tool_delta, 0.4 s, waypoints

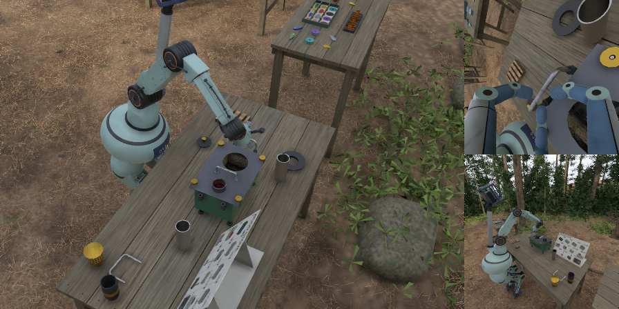R 119 1347 1419, 23 76 60, -34 64 -68, 31, tips 0 -24 133, 20 12 132, -20 12 133. Base. Camera 1575, 3 71 70, 100 -5 0

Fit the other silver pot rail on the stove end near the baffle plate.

R490494441499500500501t500499500i500500500m501500500 B499500500
